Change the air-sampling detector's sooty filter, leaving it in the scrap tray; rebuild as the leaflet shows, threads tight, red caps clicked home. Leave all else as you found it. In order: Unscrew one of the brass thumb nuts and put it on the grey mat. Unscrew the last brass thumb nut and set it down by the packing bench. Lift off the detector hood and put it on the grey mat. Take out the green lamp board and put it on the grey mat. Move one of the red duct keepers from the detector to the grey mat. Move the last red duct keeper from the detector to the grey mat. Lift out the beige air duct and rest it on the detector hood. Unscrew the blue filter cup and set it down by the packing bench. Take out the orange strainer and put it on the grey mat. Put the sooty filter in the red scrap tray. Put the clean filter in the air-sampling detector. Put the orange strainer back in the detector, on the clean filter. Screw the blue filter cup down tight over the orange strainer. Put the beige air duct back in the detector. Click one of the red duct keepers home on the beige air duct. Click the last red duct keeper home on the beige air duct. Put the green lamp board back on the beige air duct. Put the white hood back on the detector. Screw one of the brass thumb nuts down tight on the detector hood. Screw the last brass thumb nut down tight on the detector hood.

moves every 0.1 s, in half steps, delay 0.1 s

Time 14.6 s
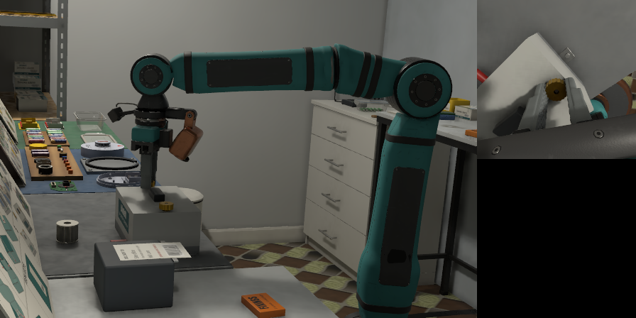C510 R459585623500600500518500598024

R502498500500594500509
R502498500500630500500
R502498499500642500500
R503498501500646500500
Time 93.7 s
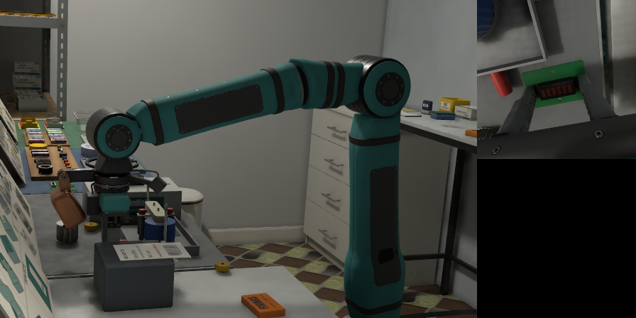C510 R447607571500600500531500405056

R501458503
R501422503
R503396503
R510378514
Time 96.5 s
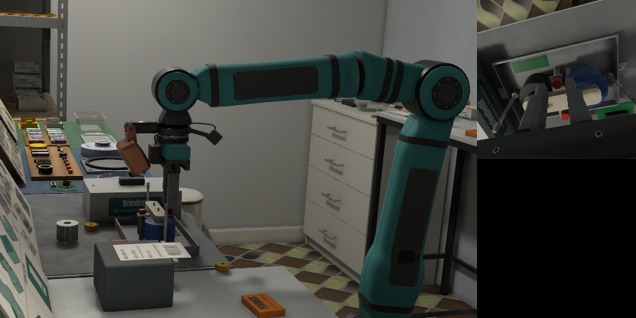C510 R472591605500600500531500405024

R502512501
R502506501
hold
hold
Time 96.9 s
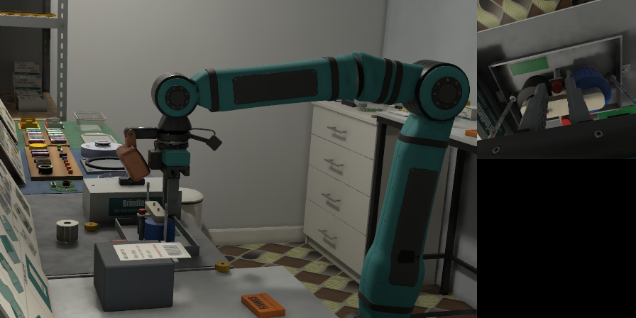C510 R472592605500600500531500405024

R502498501500500500476
hold
hold
hold
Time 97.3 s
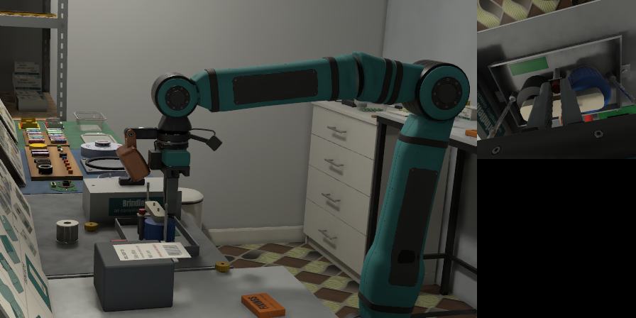C510 R472592605500600500531500405012

hold
hold
R502480501
R503458499
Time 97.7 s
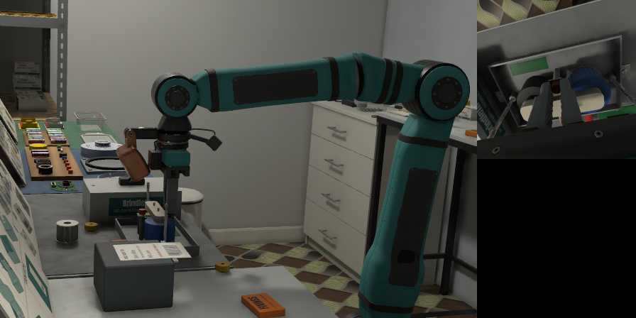C510 R472592605500600500531500405012

R508426488
R514410469499502502500
R526416437
R538438407500504500500
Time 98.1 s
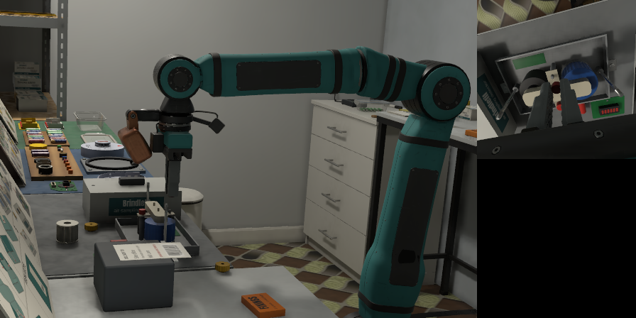C510 R473580601499600500530500405012

R548472385500504500500
R552502378498506499500
R548542389
R540574407498504499500
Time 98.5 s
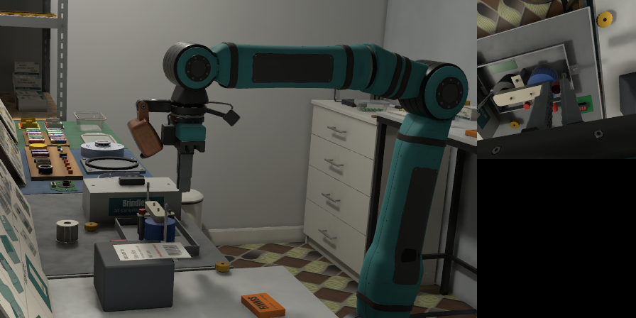C510 R481578582499600501527501404012

R528602437
R516614465
R508610486498502499500
R503594497
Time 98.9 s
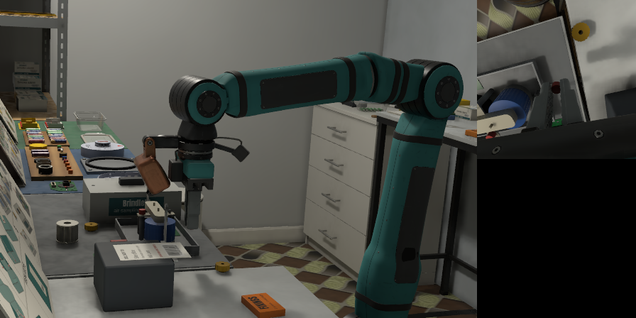C510 R484595574500600500526500404012

R502570499
R502550501
R502532501
R504520501
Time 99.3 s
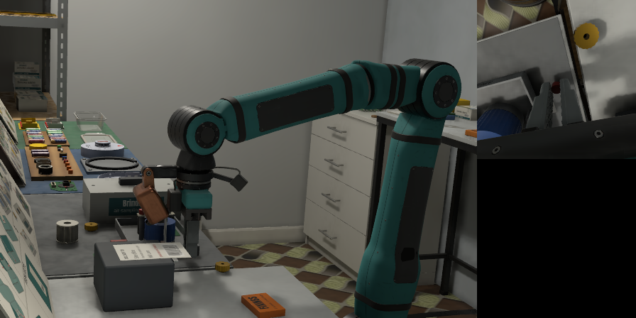C510 R484606574500600500526500403012

R502510501
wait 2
R502500501
R502498501500500500512
hold
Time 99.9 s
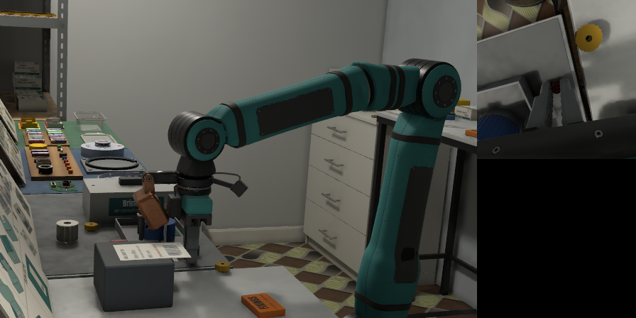C510 R484607574500600500526500403012

hold
hold
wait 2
R501478502
R501456502
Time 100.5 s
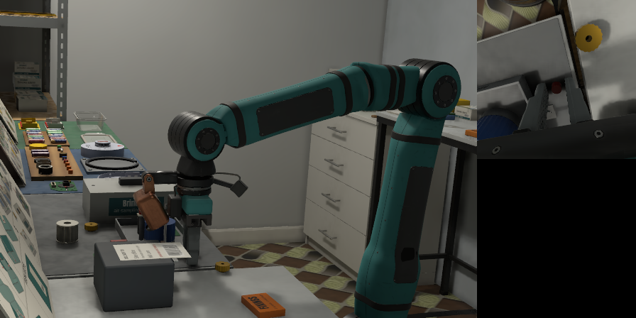C510 R484606574500600500526500403024

R501420502
R499394504
R488376513500498500500
R473374530
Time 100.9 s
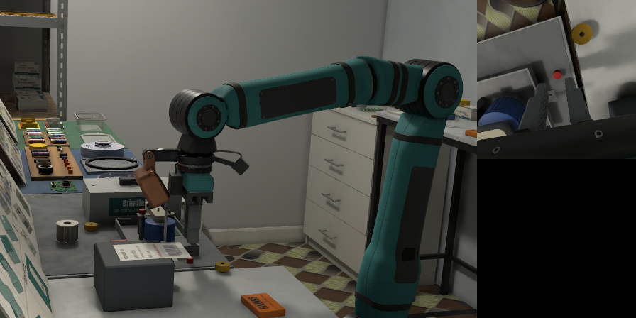C510 R484591574500600500526500403024

R450394555
R429422576500496500500
R414456595
R407482601500494500500
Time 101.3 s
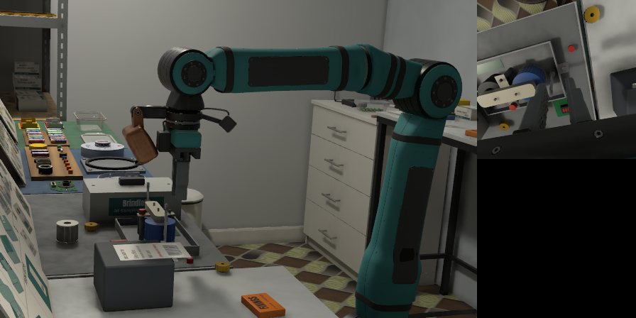C510 R474577584500600499528499404024

R412512597
R420538587502496501500
R443560562
R467572538502498501500
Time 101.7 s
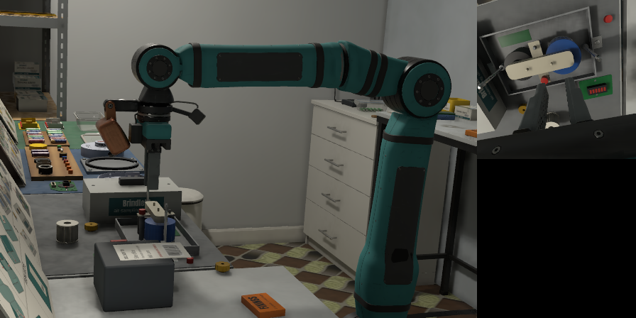C510 R460581599500600499530499405024

R488566517
R496554507
R499536502
R501524503
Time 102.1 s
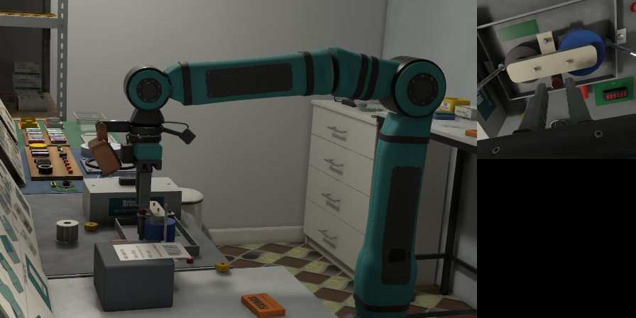C510 R458591601500600500530500405024

hold
R502504501
hold
R502498501500500500477
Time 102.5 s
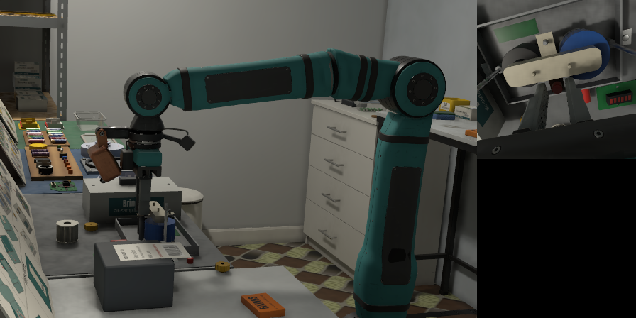C510 R458592601500600500530500405024

R502498501
hold
hold
hold
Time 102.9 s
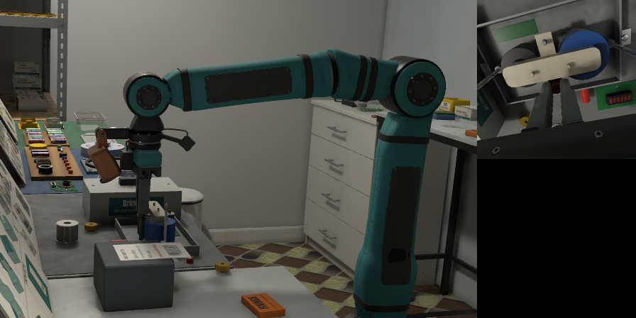C510 R458592601500600500530500405012

hold
R502480501
R502460501
R505428491500510500500
R507410477500526500500
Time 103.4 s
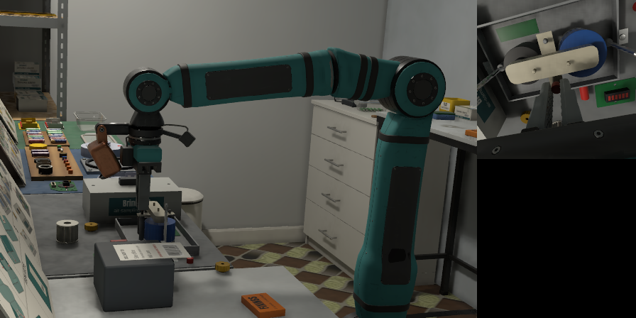C510 R458587601500600500529500404012

R513416450500556500500
R520436425500582500500
R525464407500602500500
R525484399500612500500
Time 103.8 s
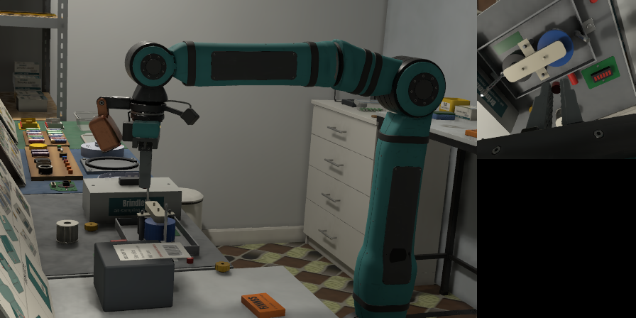C510 R461576590500600500490500400012

R526504397500616500500
R527524398498614501500
R524554412498598501500
R521584431497578499500
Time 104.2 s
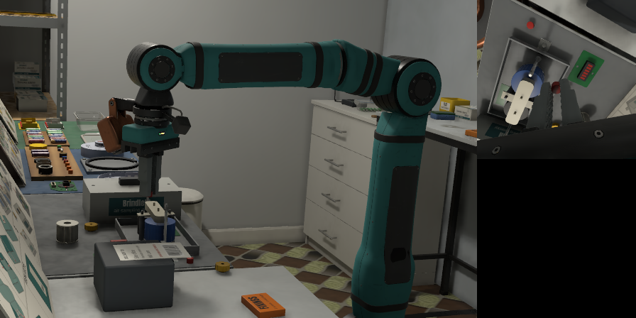C510 R465579574499600501433500426012

R512604457499550499500
R507610477499528499500
R503598492
R503582500
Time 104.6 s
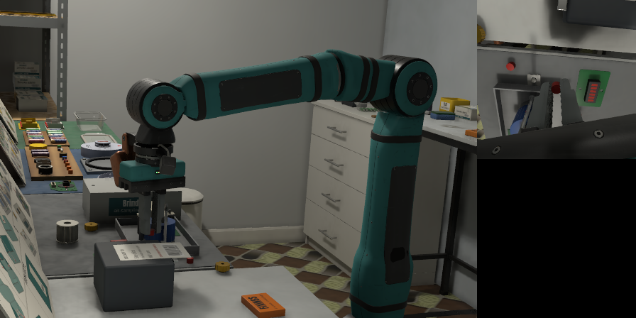C510 R466597568501600500418501443012

R502560501
R502544501
R502528501
R502518501
